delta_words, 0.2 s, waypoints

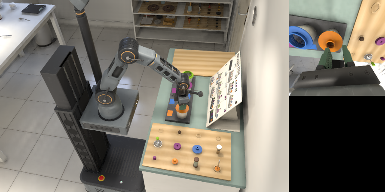R 130 1136 967, 1 100 0, 10 0 -99, 32. Base. Camera 1268, -6 73 68, 100 8 0

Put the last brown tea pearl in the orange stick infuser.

R left 11 down 6 near 45 tipnear 1 cw 3 B500500500
